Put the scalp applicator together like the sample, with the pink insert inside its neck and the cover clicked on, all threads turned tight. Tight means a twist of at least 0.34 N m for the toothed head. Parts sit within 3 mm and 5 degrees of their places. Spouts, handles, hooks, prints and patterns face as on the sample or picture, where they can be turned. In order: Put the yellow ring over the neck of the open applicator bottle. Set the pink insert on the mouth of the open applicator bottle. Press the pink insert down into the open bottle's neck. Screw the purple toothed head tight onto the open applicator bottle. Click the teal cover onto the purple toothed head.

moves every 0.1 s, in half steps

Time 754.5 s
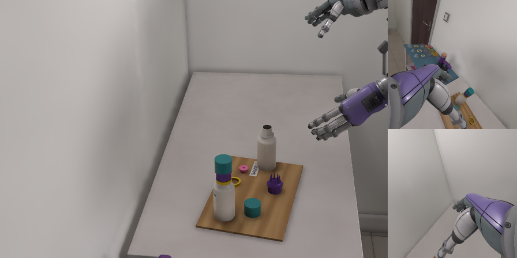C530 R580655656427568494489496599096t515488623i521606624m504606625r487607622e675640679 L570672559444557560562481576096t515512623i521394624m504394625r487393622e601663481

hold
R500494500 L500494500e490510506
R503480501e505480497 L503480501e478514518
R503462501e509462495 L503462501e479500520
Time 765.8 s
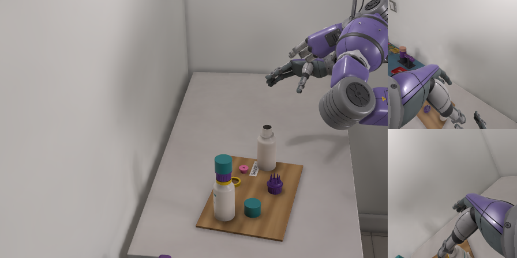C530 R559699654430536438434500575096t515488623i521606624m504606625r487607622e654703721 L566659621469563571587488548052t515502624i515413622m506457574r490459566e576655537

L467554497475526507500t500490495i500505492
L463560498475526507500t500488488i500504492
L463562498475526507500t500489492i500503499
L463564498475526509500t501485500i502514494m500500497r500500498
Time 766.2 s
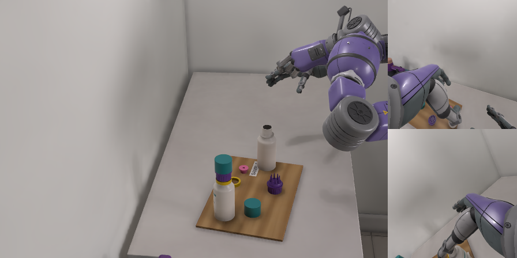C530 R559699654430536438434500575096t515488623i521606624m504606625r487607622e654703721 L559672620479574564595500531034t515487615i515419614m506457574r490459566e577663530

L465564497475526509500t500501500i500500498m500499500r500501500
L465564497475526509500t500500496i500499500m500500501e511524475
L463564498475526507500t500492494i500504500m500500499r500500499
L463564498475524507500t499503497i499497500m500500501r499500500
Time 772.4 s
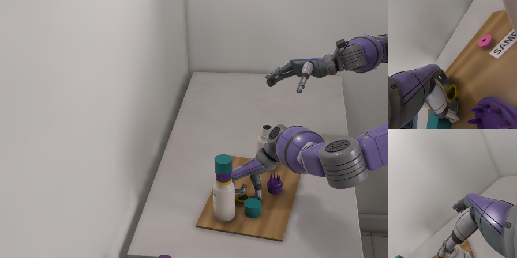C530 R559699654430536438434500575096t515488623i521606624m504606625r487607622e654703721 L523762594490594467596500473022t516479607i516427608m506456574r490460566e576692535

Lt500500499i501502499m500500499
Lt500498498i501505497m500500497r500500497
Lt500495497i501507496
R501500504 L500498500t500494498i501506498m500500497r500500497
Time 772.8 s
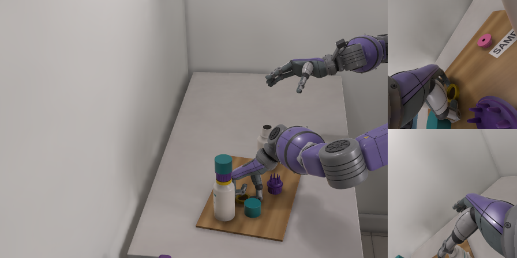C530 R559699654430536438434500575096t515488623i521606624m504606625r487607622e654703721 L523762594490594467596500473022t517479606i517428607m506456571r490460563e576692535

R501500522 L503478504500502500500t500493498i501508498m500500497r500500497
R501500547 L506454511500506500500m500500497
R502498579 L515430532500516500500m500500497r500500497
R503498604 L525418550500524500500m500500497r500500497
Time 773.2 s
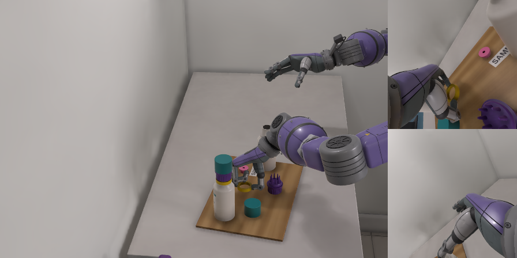C530 R559699663430536438434500575096t515488623i521606624m504606625r487607622e662699725 L525754597489594468595500468022t516479606i517428607m506456568r490460560e576689534

R503498614e582438530 L531416563500528500500e490458510
R505500613e574438521 L534418566500530498500m500500497r500499498e488456519
R503498612e564444513 L535420568500530498500e486458523
R502500610 L535418570500532500500
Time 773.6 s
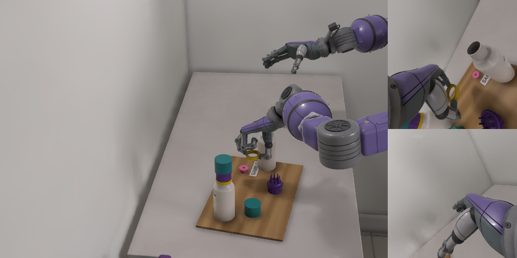C530 R560699690430536438433500575096t515488623i521606624m504606625r487607622e677687729 L532734612481594471584500446022t516479606i517428607m506456564r490459558e574680538

R504498587 L535422570500534500500m500499498r500499499
R502498559 L535428572500534500500
R500498529 L539444578500530500500
R500500510 L540462584500528500500r500499499e489476557
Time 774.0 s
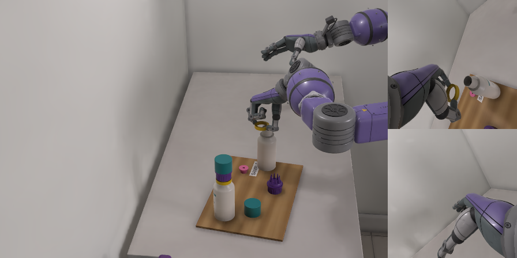C530 R560698700430536438433500575096t515488623i521606624m504606625r487607622e682682730 L540720628475594476569500428023t516479606i517428607m506455563r490458557e571674545

L532488567500522498500
L518506539502514498500
L507510515502506500500
L503504504
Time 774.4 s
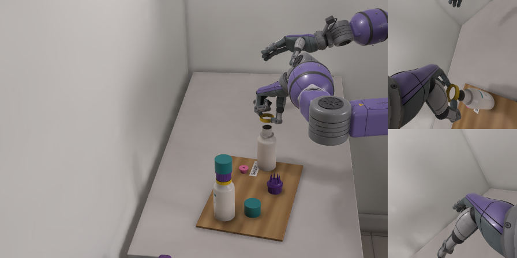C530 R560699700430536438434500575096t515488623i521606624m504606625r487607622e683682730 L543720636473594479563500422023t516479606i517428607m506455563r490457556e570673552

hold
hold
hold
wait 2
L500506500
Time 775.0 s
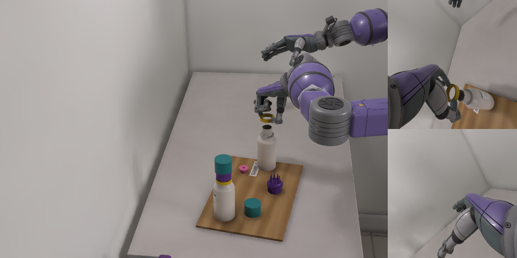C530 R560699700430536438434500575096t515488623i521606624m504606625r487607622e683682730 L543720636473594479563500422023t516479606i517428607m506455563r490457556e570673551

L500514500
L500524498
L500528498
L500528498
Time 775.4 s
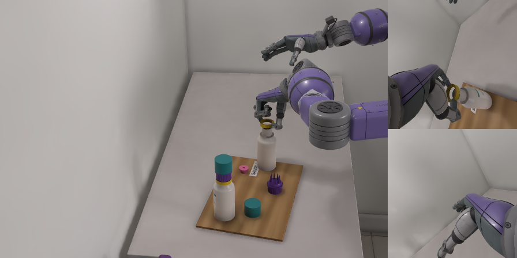C530 R560699700430536438434500575096t515488623i521606624m504606625r487607622e683682730 L543725636473594479563500422023t516479606i517428607m506455563r490457556e570675551

L500524500
L500522500
L502522500
L500520500
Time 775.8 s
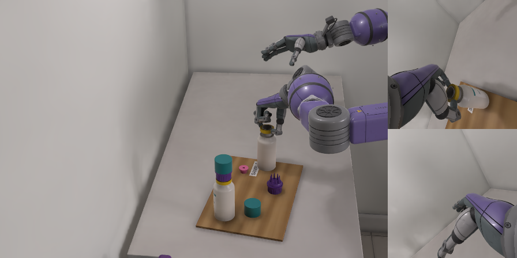C530 R560699700430536438434500575096t515488623i521606624m504606625r487607622e683682730 L543730636473594479563500422023t516479606i517428607m506455563r490457556e571678551

L500520500
L500516500
L500512500
L500506500
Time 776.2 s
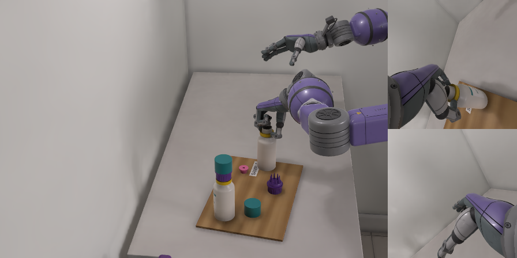C530 R560698700430536438434500575096t515488623i521606624m504606625r487607622e683682730 L543733636473594479563501422023t516479606i517428607m506455562r490457556e571680551

hold
hold
L500500500500500500500
hold
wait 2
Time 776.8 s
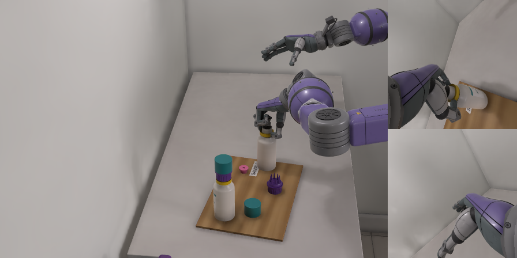C530 R560699700430536438434500575096t515488623i521606624m504606625r487607622e683682730 L543732636473594479563501422023t516479606i517428607m506455562r490457556e571680551

Lt501496499i501505499
Lt500499500i500501500
Lt500501500i500499500
Lt499502500i500499500
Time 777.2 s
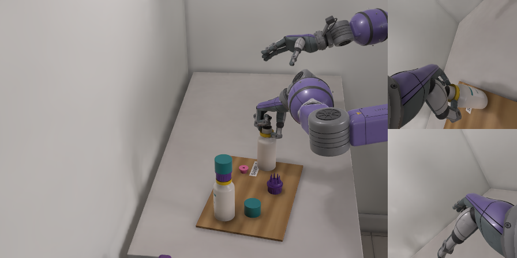C530 R560699700430536438434500575096t515488623i521606624m504606625r487607622e683682730 L543732636473594479563501422024t517480607i516426608m506455563r490457556e571680551

Lt498503500i500498500
Lt499503500i500498500
Lt499506503i499494502m500501503r500501503
Lt500504502i499495502m500501505r500502506
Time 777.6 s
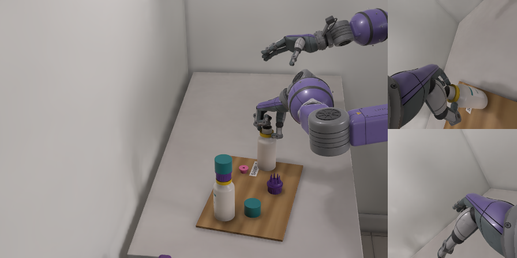C530 R560699700430536438434500575096t515488623i521606624m504606625r487607622e683682730 L543732636473594479563501422031t515485608i516422609m506456564r490458557e571680551

Lm500501510r500503507
Lm500500510r500501506
L500498500m500499509r500500504
L500488498498502498500m500499508
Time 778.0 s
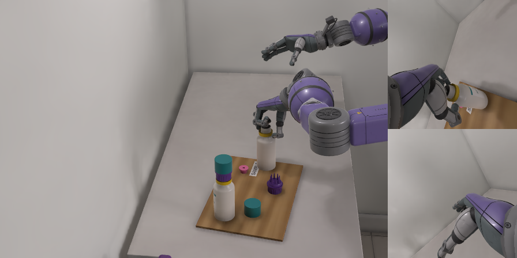C530 R560699700430536438434500575096t515488623i521606624m504606625r487607622e683682730 L543732636473594479563501422033t515486609i516420610m506456575r490459565e571680551

L495478495499504496500m500499506
L482480491503512495500m500500501r500500501
L469502488505520493500m500500497
L456538485504524491500m500501496
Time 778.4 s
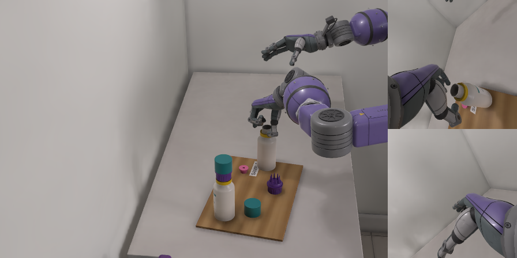C530 R560698700430536438434500575096t515488623i521606624m504606625r487607622e683682730 L539730634475595483554500416033t515486609i516420610m506456576r490459566e571679547

L450568484506528489500
L450580484506528489500
L450580484506528491500e507530493
L458574486506526491500e504524501
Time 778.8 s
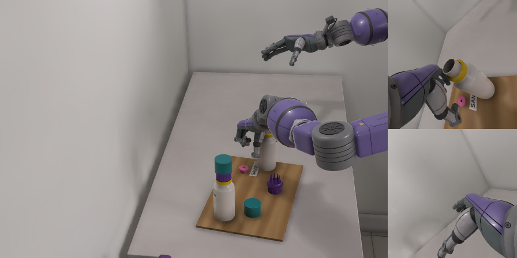C530 R560698700430536438434500575096t515488623i521606624m504606625r487607622e683682730 L529746631480598491536499407033t515486609i516420610m506457575r490459566e573685544

L467564488505524493500
L480548494503516495500
L491528498502508498500
L500512500502504500500
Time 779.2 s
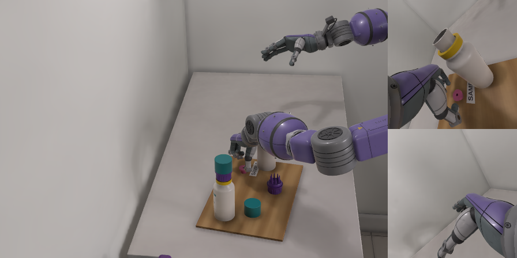C530 R560699700430536438434500575096t515488623i521606624m504606625r487607622e683682730 L525755630483598495527500404033t515486609i516420610m506457575r490459566e573690546

hold
L500500500500500500500
hold
L500500500
hold
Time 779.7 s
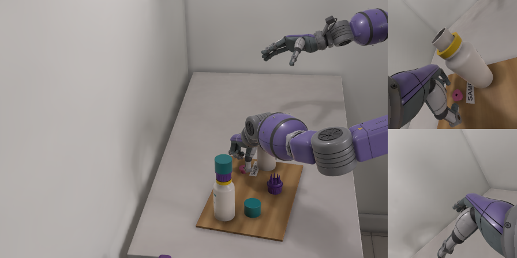C530 R560699701430536438434500575096t515488623i521606624m504606625r487607622e683682730 L526755630483598496526500403033t515486609i516420610m506457575r490459566e573690546

hold
L500506500t501495498i501505498
L500512500
L502520500t501495498
L502522500t500498499m500500499
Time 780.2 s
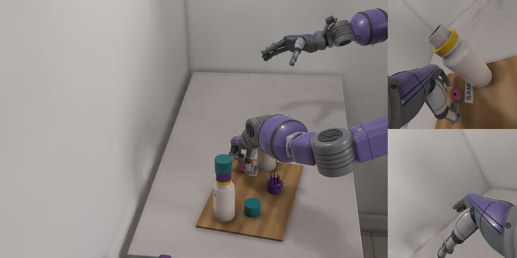C530 R560699701430536438434500575096t515488623i521606624m504606625r487607622e683682730 L526758630483598496526500403026t516482607i516425608m506457575r490459566e573691546

L500520500t500496499i500504499m500500498r500500498
L500514500t500501500i500501500m500500499r500501500
Lt500501500m500500501
L500502500t500501500m500500501r500500501
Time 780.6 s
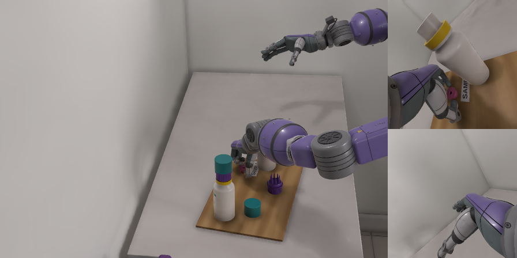C530 R560699700430536438434500575096t515488623i521606624m504606625r487607622e683682730 L526761630483598496526500403024t516481606i517426608m506457574r490460566e574693547

hold
hold
Lt501496500i501505500
hold
Li501505500
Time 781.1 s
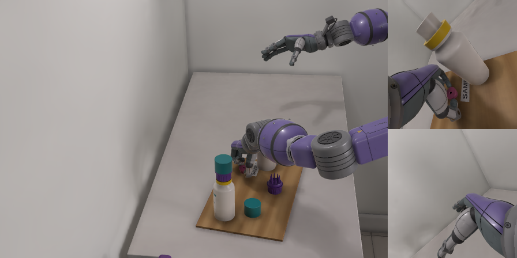C530 R560699700430536438434500575096t515488623i521606624m504606625r487607622e683682730 L526761630483598496526500403019t517477606i517430608m506457574r490460566e574693547

Li500505500
Lt500497500i500505500
Li500505500
Lt500496500i500505500
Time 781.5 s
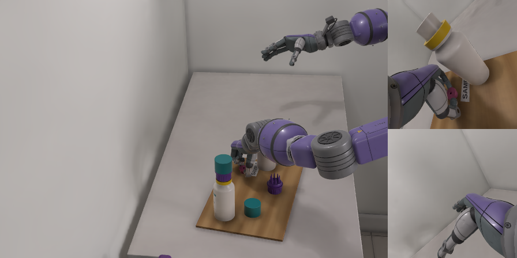C530 R560699700430536438434500575096t515488623i521606624m504606625r487607622e683682730 L526761630483598496526500403014t517475606i517435608m506457574r490460566e574693547

Lt500500499i500502499
Lt501497499i501503498m500500498r500500498
Lt501495498i501505497m500500497r500500497
L500488500m500500497
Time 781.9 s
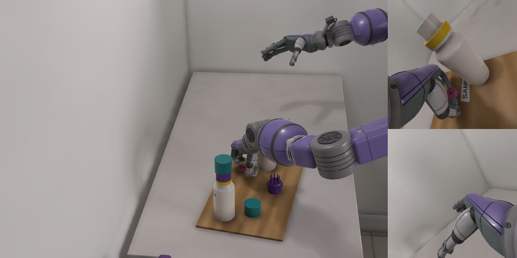C530 R560699700430536438434500575096t515488623i521606624m504606625r487607622e683682730 L526761630483598496526500403012t518474606i518435608m506457572r490460564e574693547

L500466500500498500500t500494498i501507497m500500497r500500497
L500436500500496500500m500500497r500500497
L502410500500494500500m500500497e493450485
L502390502500492500500m500500497r500500497
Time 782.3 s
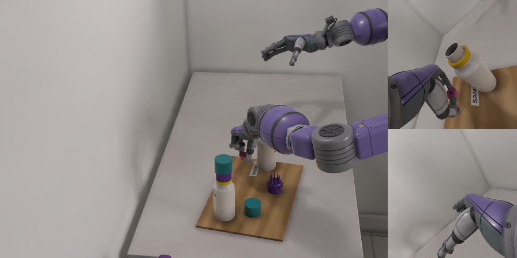C530 R560698700430536438434500575096t515488623i521606624m504606625r487607622e683682730 L526746630483598495529501404012t518473606i518435608m506457568r490460561e573687544

L504386501500492498500
L511386504500492498500m500500497r500499497
L520390508500492500500e498442492
L544412515500490500500m500500497r500499498
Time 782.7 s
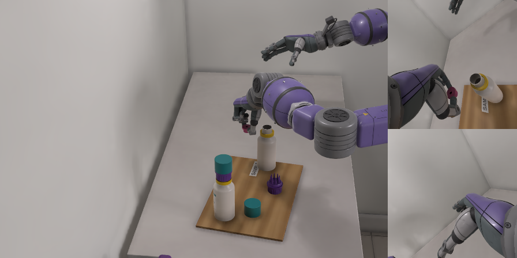C530 R560699700430536438434500575096t515488623i521606624m504606625r487607622e683682730 L529722631483598494535501406012t518473606i518435608m506457565r490459557e572675542

L575448525500490500500
L579484528
L560506522500496498500m500499499r500499499
L533512512
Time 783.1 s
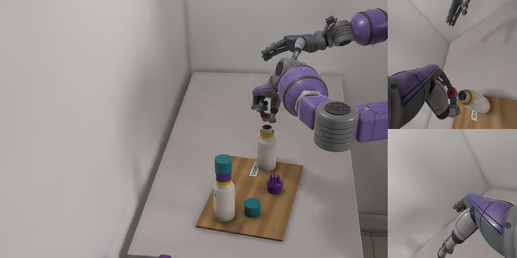C530 R560699701430536438434500575096t515488623i521606624m504606625r487607622e683682730 L543719636484598494540500408012t518473606i518435608m506456563r490458556e572671543

L513510503
hold
hold
L500500500
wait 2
L500504500
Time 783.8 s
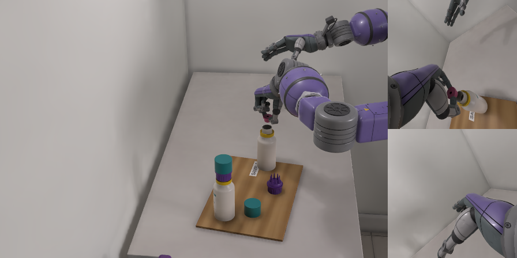C530 R560699700430536438434500575096t515488623i521606624m504606625r487607622e683682730 L544720636484599493540500408012t518473606i518435608m506456563r490457556e572672543

L498510500
L498520500
L498524500
L498524500
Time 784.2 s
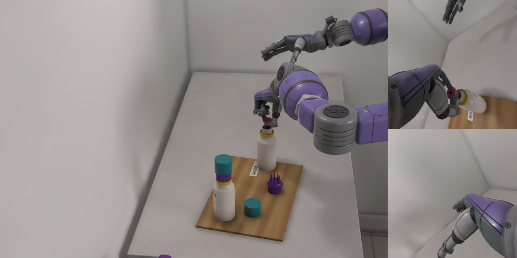C530 R560699700430536438434500575096t515488623i521606624m504606625r487607622e683682730 L544724636484599493540500408012t518473606i518435608m506456563r490457556e572674543

L498518500
L500514500
L500508500
L500504500
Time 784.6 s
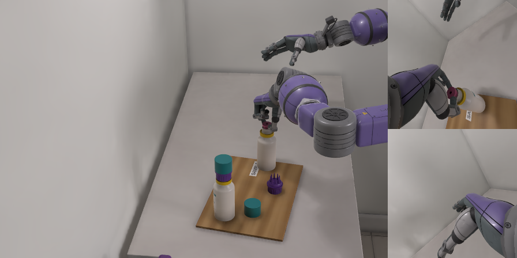C530 R560699700430536438434500575096t515488623i521606624m504606625r487607622e683682730 L544727636484599493540500408012t518473606i518435608m506456563r490457556e572676543

hold
hold
Lt500498499i501504499
Lt500501500i500501500
Li500499500
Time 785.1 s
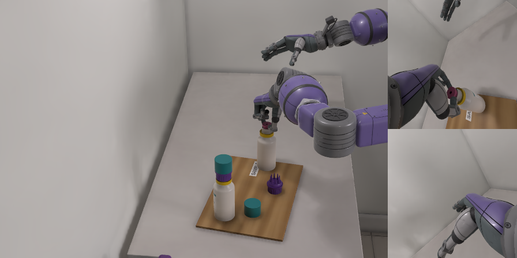C530 R560699700430536438434500575096t515488623i521606624m504606625r487607622e683682730 L544727636484599493540500408013t518473607i517434608m506456563r490457556e572676543

Lt500502500i500499500
Lt500502500i500498500
Lt500503500i500498499
Lt499506500i499493499m500501504r500501504
Lt499504500i499494500m500500506r500501505
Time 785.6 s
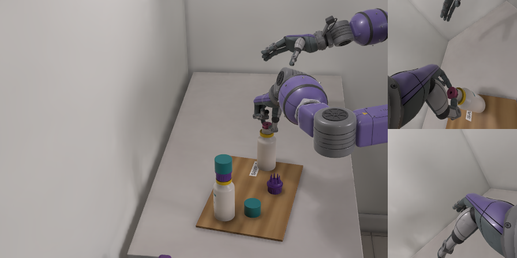C530 R560699700430536438434500575096t515488623i521606624m504606625r487607622e683682730 L543727636484599493540500408019t518477607i517431607m506456564r490458556e572676543

Li499496500m500500506r500501506
Lm500500506r500501506
L500494500m500500505r500501505
L500482500m500500504e499484504
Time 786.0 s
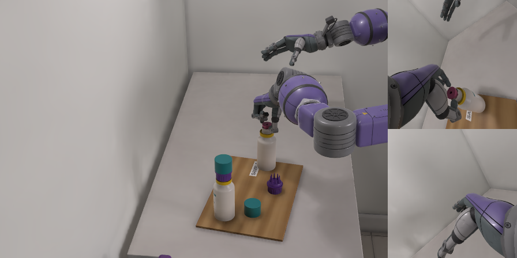C530 R560699700430536438434500575096t515488623i521606624m504606625r487607622e683682730 L543726636484599493540500408023t517480607i516427608m506456572r490459564e572676543

L502474500
L504472497r500500501
L504478489
L508488480
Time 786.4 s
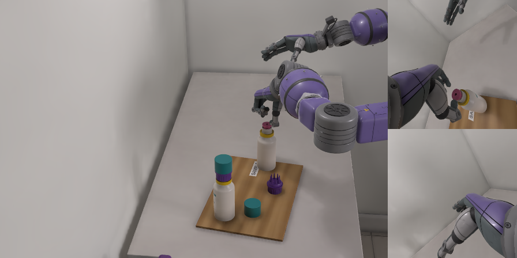C530 R560699701430536438434500575096t515488623i521606624m504606625r487607622e683682730 L544721636484599494540500408023t517480607i516427608m506456574r490460566e572672542

L511498475
L512504477
L507510484
L503516493
